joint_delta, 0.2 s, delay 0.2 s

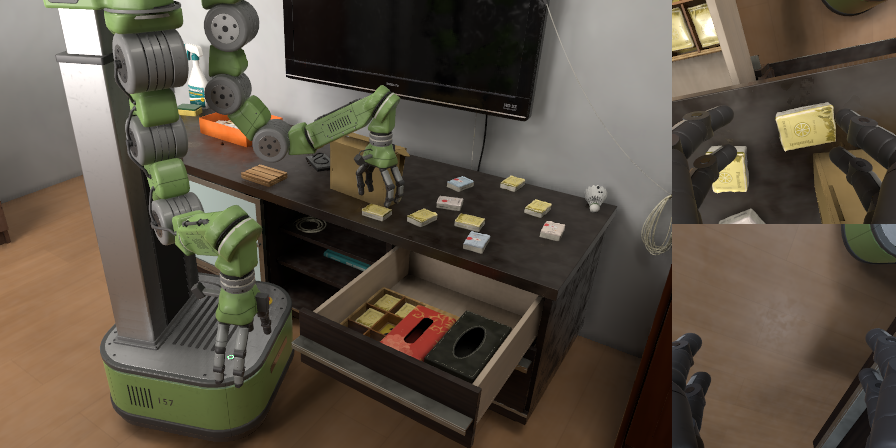R joints 42 -12 23 105 114 155 -19, 318 -415 545, 0 0 -100, 0 100 0, 126, tips 18 -74 147, 18 74 147, -18 74 147, -18 -74 147. L joints 5 -8 38 89 106 163 66, 455 231 585, 0 0 -100, -82 58 0, 81, tips 18 49 147, 18 -48 147, -18 -49 147, -18 49 147. Torso joints 435. Base. Camera 687 -1204 1271, -21 86 -47, 97 24 0

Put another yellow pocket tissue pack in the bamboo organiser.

L551501472530484516583501t500500500i500500500m500500500r500500500
